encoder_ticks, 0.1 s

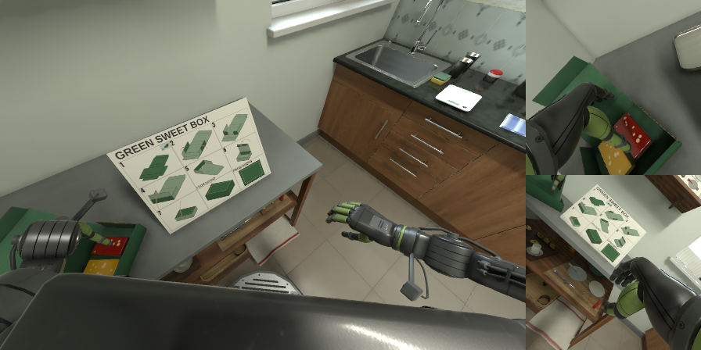R joints -44 86 -4 134 10 2 40, 291 -194 916, 25 34 -91, 51 75 42, 44, tips 15 17 124, 21 77 125, 4 76 125, -12 77 122, -28 79 109. L joints -39 26 39 139 5 -91 65, 210 508 912, 7 9 -99, -27 -96 -10, 96, tips 16 11 123, 21 -99 126, 4 -104 125, -13 -105 122, -27 -100 105. Torso joints 477. Base. Head 5 55. Camera 91 6 1435, 57 5 -82, 9 -100 0
1552,3029,2008,3572,2160,2074,2498,44,15,17,124,21,77,125,4,76,125,-12,77,122,-28,79,109,1604,2341,2488,3628,2101,1010,2785,96,16,11,123,21,-99,126,4,-104,125,-13,-105,122,-27,-100,105,477,0,0,2048,2104,2674

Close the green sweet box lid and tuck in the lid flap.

1540,3030,2021,3573,2162,2073,2498,45,15,17,124,21,77,125,4,76,125,-12,77,122,-28,79,109,1541,2362,2532,3624,2180,1107,2724,96,15,11,124,21,-103,124,4,-104,126,-13,-105,122,-28,-103,103,476,0,0,2048,2104,2674
